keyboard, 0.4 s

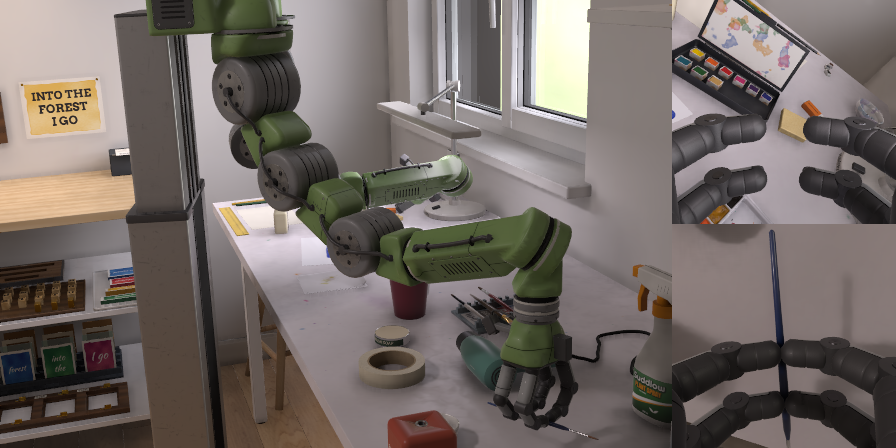R 243 595 1058, -1 100 -7, 77 5 63, 0, tips 18 -9 130, 18 6 130, -18 8 130, -18 -8 130. L 141 528 2129, -40 34 85, 70 -49 52, 21, tips 18 18 130, 18 -18 131, -18 -18 131, -18 18 131. Base. Camera 649, -1 27 96, 100 5 0

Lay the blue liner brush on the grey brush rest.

R> d1 r11 w23 k5 q10 j1 thumb 0 2 -1 index 0 -3 -3 middle 0 -3 -2 ring 0 3 -2 L> x1
